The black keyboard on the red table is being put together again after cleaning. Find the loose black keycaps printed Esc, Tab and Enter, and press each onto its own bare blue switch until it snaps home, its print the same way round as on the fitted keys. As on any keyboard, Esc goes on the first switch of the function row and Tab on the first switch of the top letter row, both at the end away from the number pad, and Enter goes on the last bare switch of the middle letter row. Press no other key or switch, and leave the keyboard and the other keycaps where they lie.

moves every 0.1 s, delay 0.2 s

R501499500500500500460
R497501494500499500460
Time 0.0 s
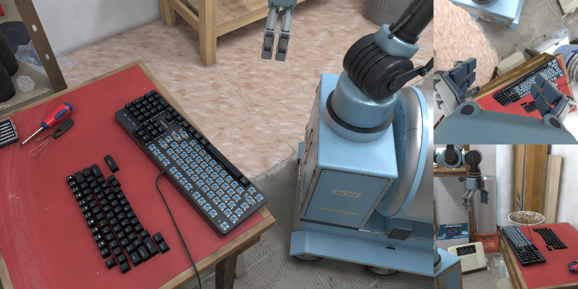C552 R533627421500600500480500402120

R491503487500497500460
R482507477500495500460
R475509470500493500460
R469512462500491500460
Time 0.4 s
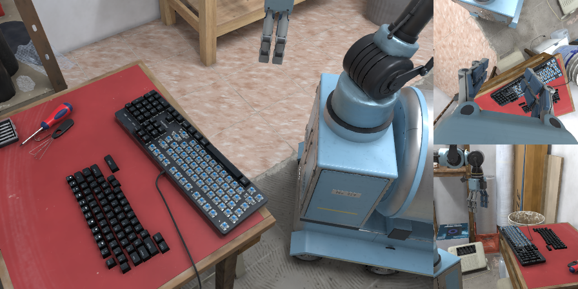C552 R529629416500600500484500401068

R464514456500491500463
R461515452500491501500
R460515452499491501500
R460515452499491500500
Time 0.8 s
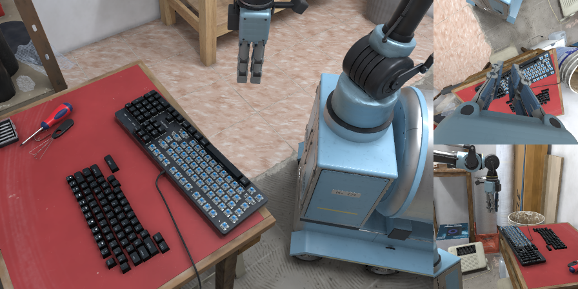C552 R516634401501600501495501400021

R459516452499491500500
R459516452499491500500
R460515452499491501500
R460515452499491501500
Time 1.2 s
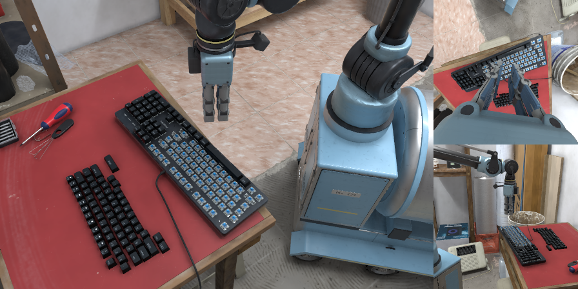C552 R496642379501600500510500401021

R460515452500491501500
R459516453500491500500
R459516452499491500500
R459515452499491501500
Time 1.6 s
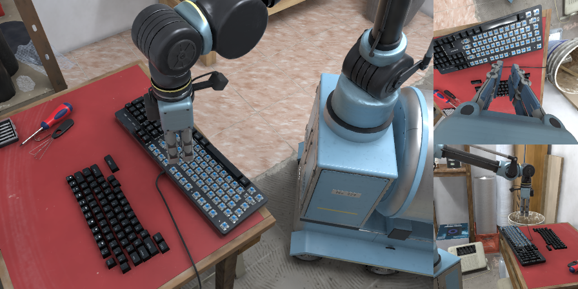C552 R481648361500600501522501402021

R459515452499492501500
R460515453499492501500
R460516453499491501500
R460517453500491501500
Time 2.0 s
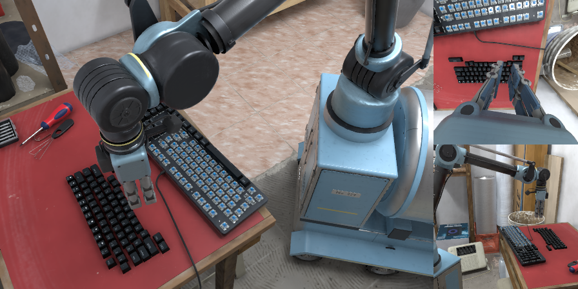C552 R464655341501600500534500406021

R460521454500491501500
R469525465499491500500
R483529480499491500500
R493526492499492501500
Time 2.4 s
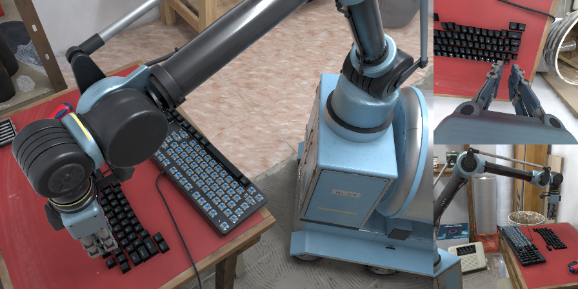C552 R446665321501600501547500412021

R499520497499494501500
R501512500500496501500
R501506500
R501502500500500500500
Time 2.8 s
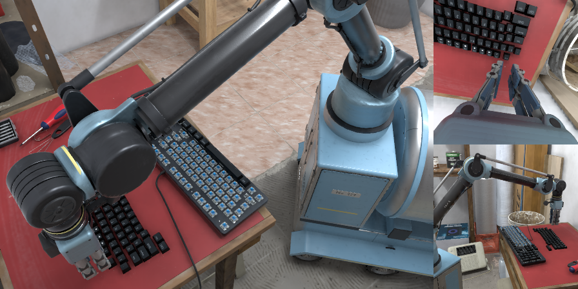C552 R444674319500600500555500417020

hold
hold
hold
hold
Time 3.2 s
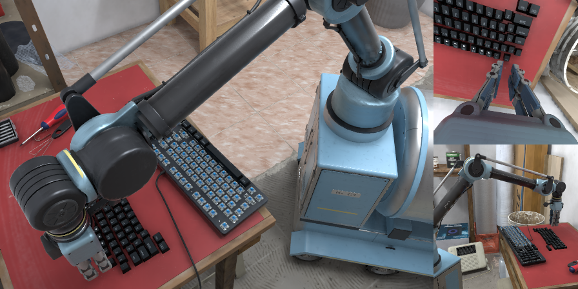C552 R444675319500600500555500417021

R501498500
R501497500
hold
hold
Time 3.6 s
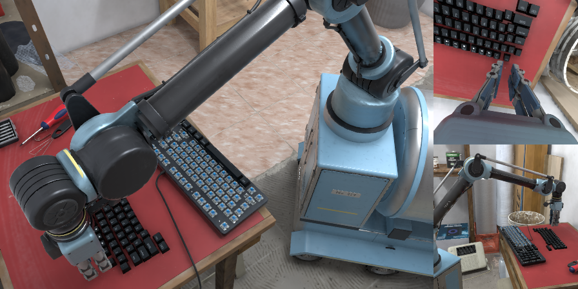C552 R444674319500600500555500417020

hold
hold
hold
hold
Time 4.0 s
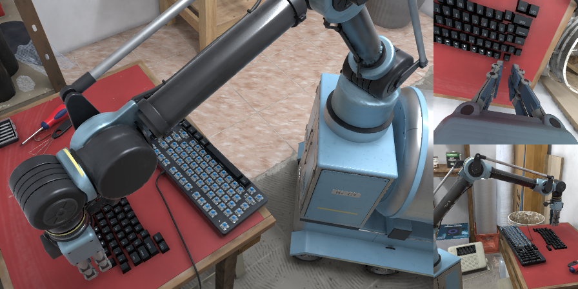C552 R444674319500600500555500417021

hold
hold
R505509503
R509519505
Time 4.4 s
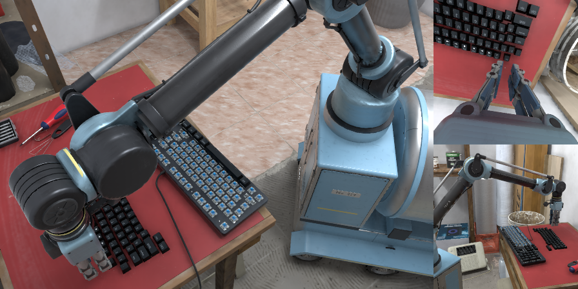C552 R444674319500600500555500417021

R507518504
R503510501
R501506500
R501504500
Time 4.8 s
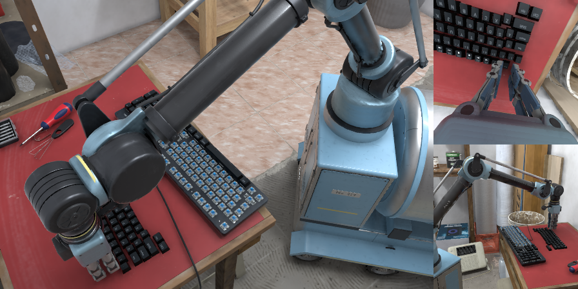C552 R446681320500600500555500417020

R501502500
hold
hold
hold
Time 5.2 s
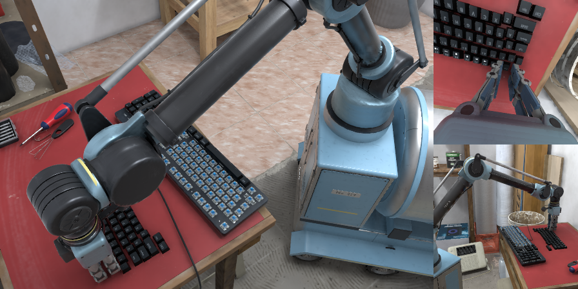C552 R446683320500600500555500417021

hold
hold
R500499499500500500488
hold
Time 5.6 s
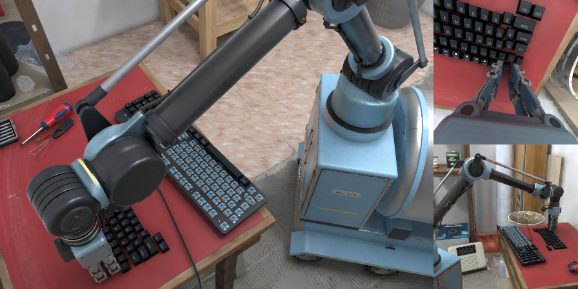C552 R446683320500600500555500417020

R501499500
hold
hold
hold
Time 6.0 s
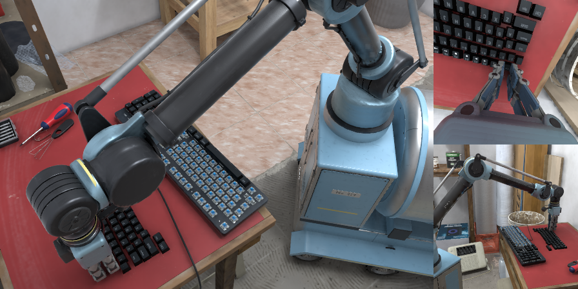C552 R446683320500600500555500417014

R501493500
R501485500
R501474499
R504467500500499501500
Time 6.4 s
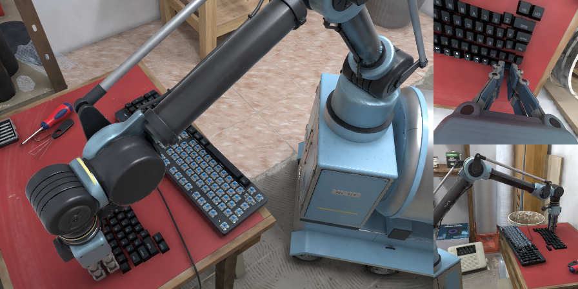C552 R446680320500600500555500417014

R518462505500498501500
R534463511500497500500
R548475515500497500500
R556490518500497500500
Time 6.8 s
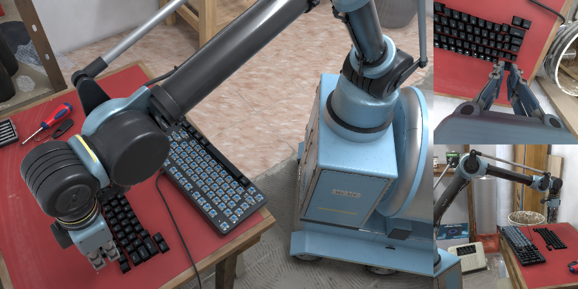C552 R451668322500600500557500418014

R561498519500497500500
R562500519500497499500
R561500519501497499500
R560500518501497499500
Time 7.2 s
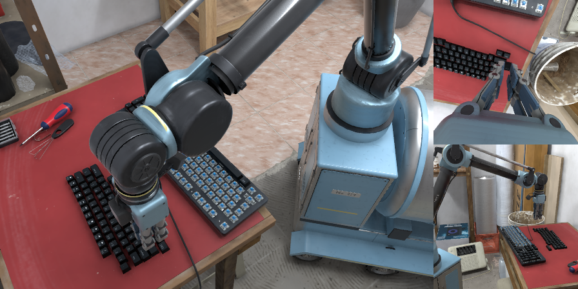C552 R477664330499600499561500421014

R552500516
R541500513500498499500
R528500508
R518499505
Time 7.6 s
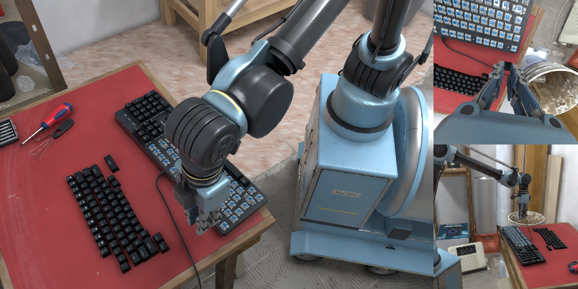C552 R497664337499600500563501423014

R509499502
hold
hold
hold
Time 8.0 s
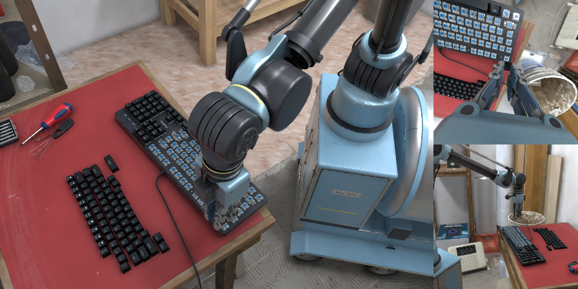C552 R503664339500600500564500423014

hold
hold
hold
hold
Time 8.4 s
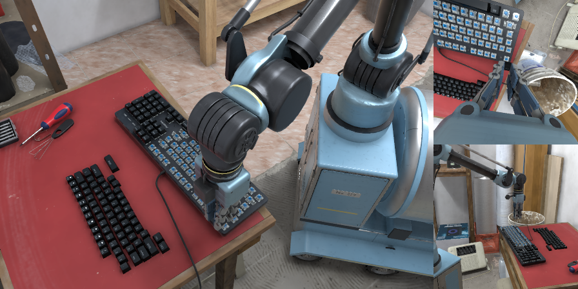C552 R503664339500600500564500423014

hold
hold
R501501500
R500507501
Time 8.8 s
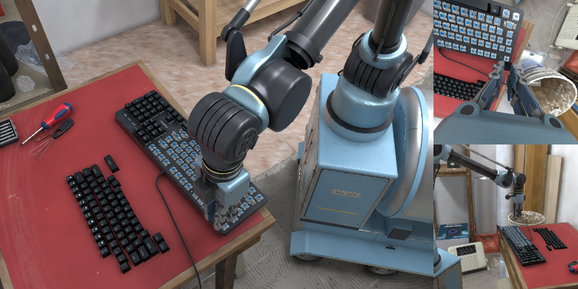C552 R503664339500600500564500423014

R500526501500501500500
R500541500
R501531499
R501511500
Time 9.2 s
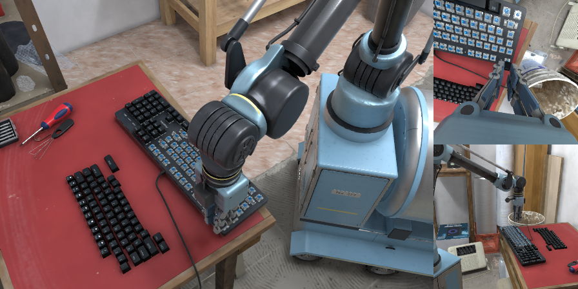C552 R503675339500600500563500423014

hold
R501501500
hold
R501499500
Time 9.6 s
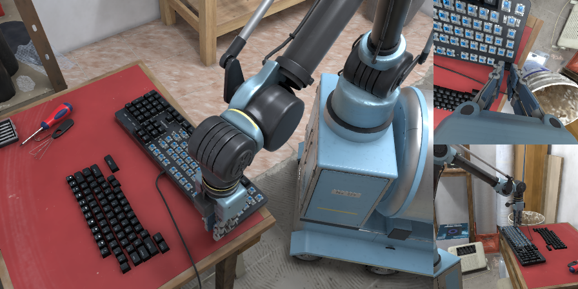C552 R503677339500600500563500423014

R501498500
hold
R501498500
hold
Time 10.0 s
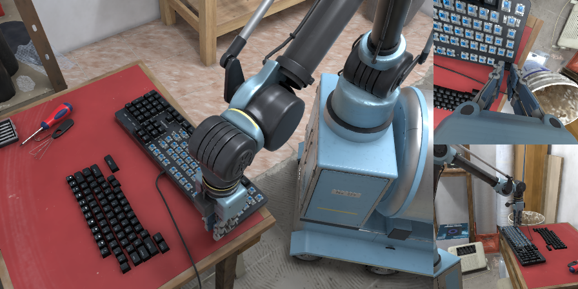C552 R503677339500600500563500423014

hold
R501499500500500500510
R501499500500500500504
hold
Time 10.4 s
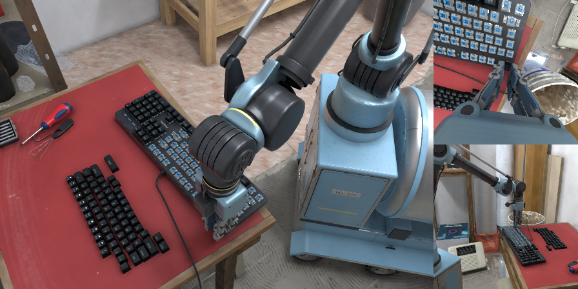C552 R503677339500600500563500423015

hold
hold
hold
hold
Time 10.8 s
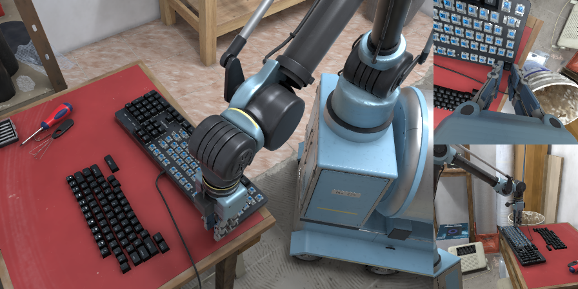C552 R503677339500600500563500423018

hold
R501492500
R500485499501499500500
R493480498502494500500
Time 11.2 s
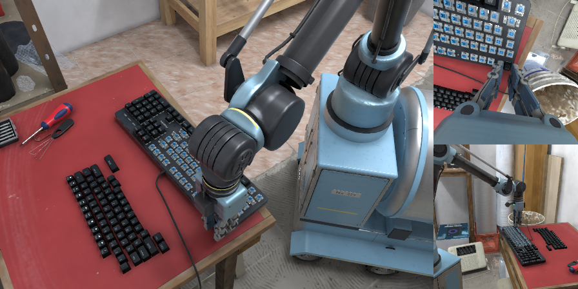C552 R503676339500600500563500423018

R483480496503488500514
R474486495505481500500
R470493494507475499500
R468498494509472499500
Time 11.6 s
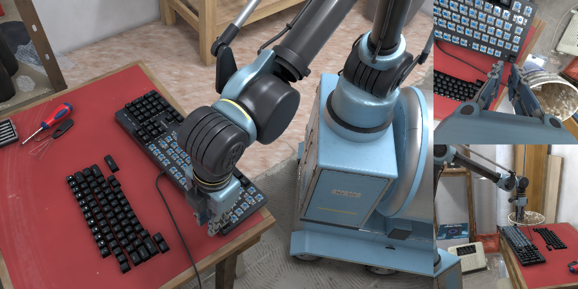C552 R498669338500600503572502431021

R467500494509471499500
R467501494508471499500
R467500494508472500500
R468500494508472500500
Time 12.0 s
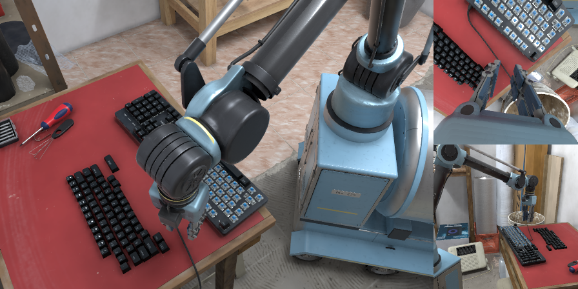C552 R484668336499599515594506466032

R468500493508472500500
R467500493508472500500
R467501493509472500500
R469507494509472500500
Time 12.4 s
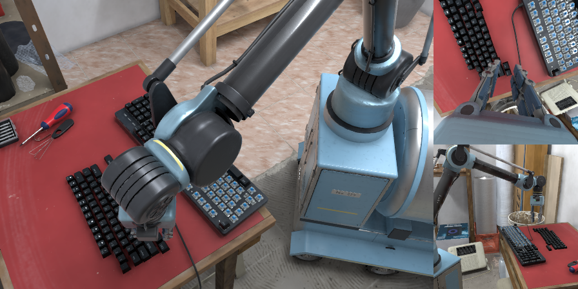C552 R468668333491596525599506512032

R473511494508473500500
R484514497506477500500
R495514499504483500500
R501510499502491500500
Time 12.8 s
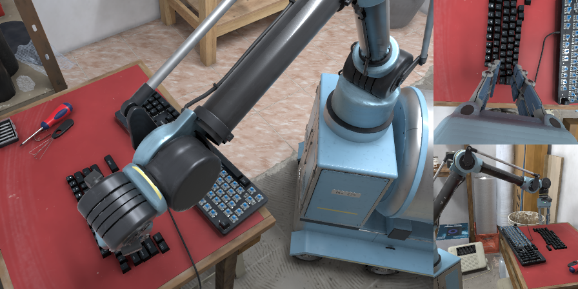C552 R457673331482593531587501549032

R501505499
hold
hold
hold
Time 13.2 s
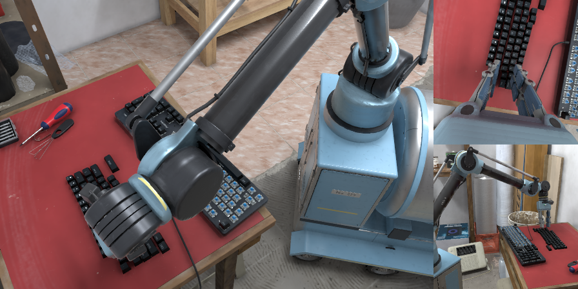C552 R456676331480593531583500556032

hold
hold
hold
hold
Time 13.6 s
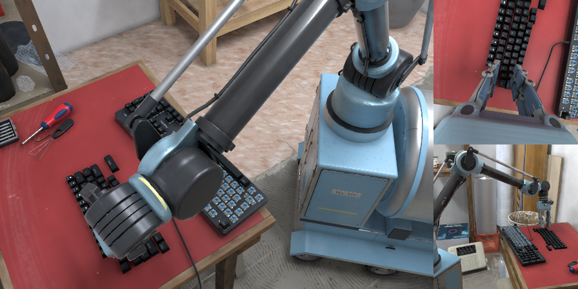C552 R456676331480593531583500555032

hold
R502503500500500500468
R502508500
R501509500
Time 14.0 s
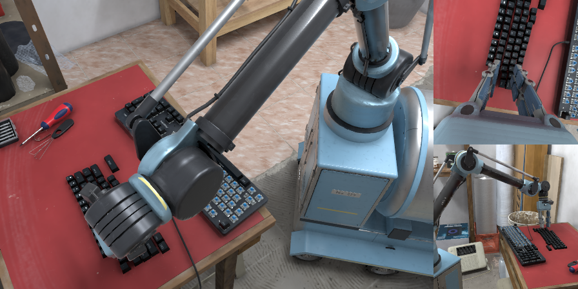C552 R456676331480593531583500555032

R501508500
R501506500
R501504500
R502501498
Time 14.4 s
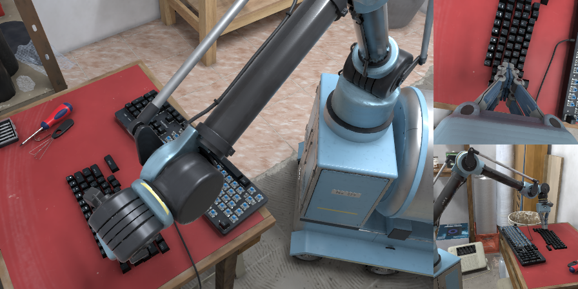C552 R457680331480593531583500555000

R503500497
R505500493
R507500490
R509499488
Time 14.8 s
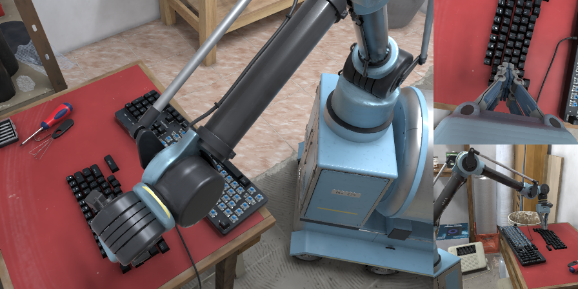C552 R458681330480593531583500555000

R509499488
R506499491
R503498495
R501494500
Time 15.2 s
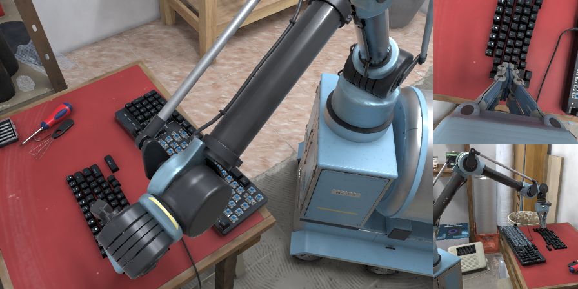C552 R460681325480593531583500555000

R501491501500500500524
R503492497496500497500
R507497490491500494500
R509499487485500490500
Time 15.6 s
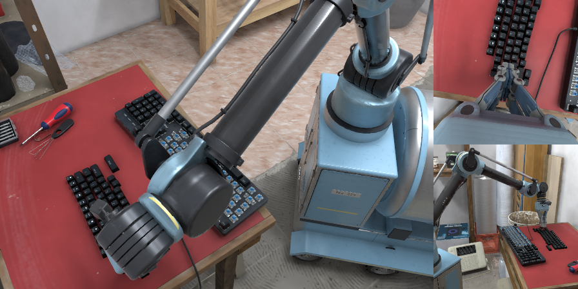C552 R461679324481594529583500555009

R511500486481500488500
R510499487482501489500
R509499488487500491500
R507499490492500495500
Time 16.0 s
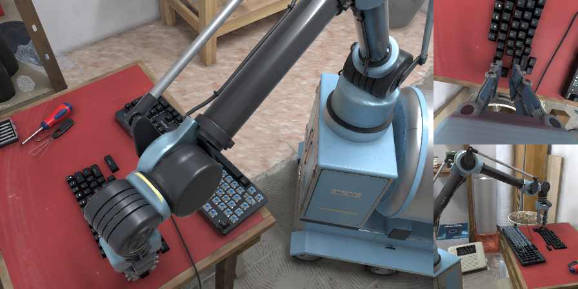C552 R465679319495600507584500555024

R505499494
hold
hold
hold
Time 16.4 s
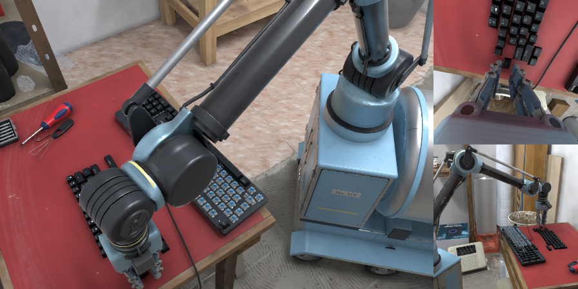C552 R466679316500600500584500555024

hold
hold
hold
hold
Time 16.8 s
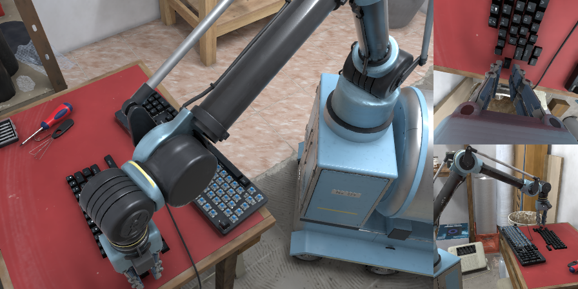C552 R466679316500600500584500555024

hold
R501504500
R501509499500499500500
R501510499
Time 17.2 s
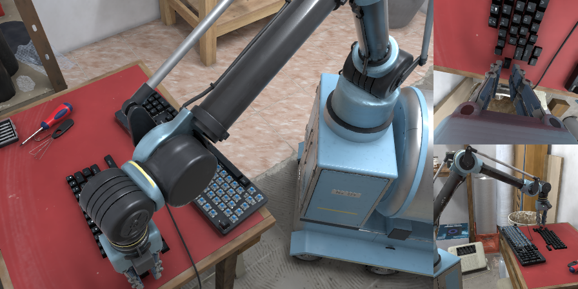C552 R467680316500600500584500555024

R501506499
R501502500
hold
hold
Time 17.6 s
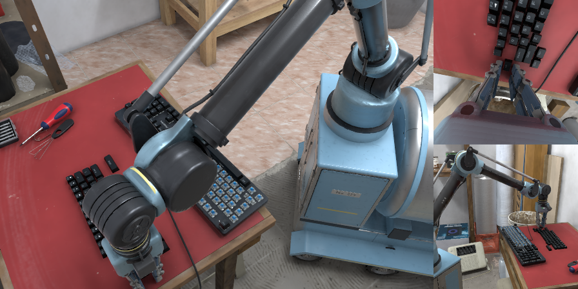C552 R466683316500600500583500556024

R501499500500500500485
hold
hold
hold
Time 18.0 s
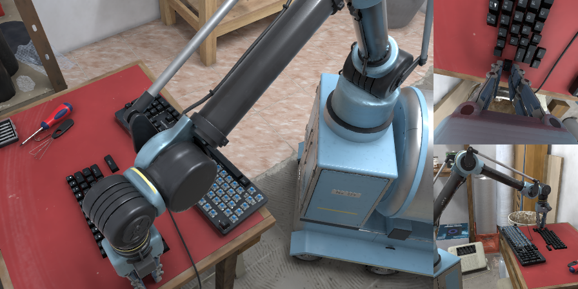C552 R467683316500600500583500556015

hold
R501499500500500500494
hold
hold
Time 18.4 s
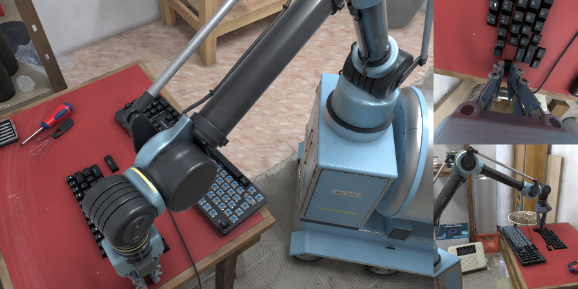C552 R467683316500600500583500556015

R501493499
R501486499
R501475500
R503466501500499500500
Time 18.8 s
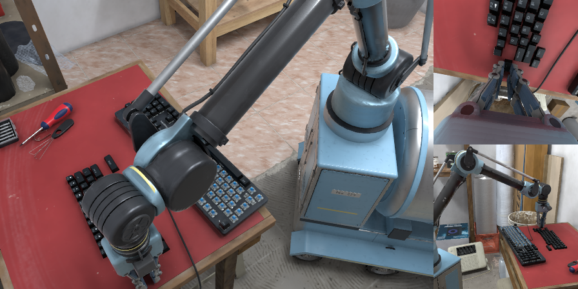C552 R467680316500600500583500556015

R515462509500498500500
R529464517500497500500
R542477525500497501500
R548491529500498500500
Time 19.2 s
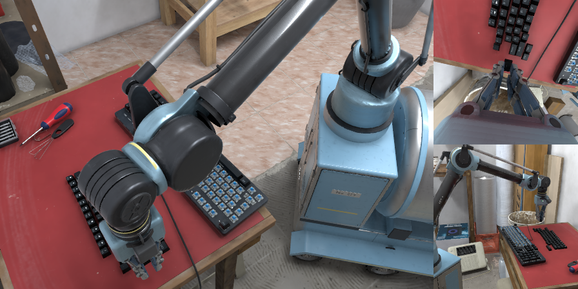C552 R470668318500600500582500557015

R551498531500498500500
R552499532501497499500
R552500532501497499500
R551501530501497499500
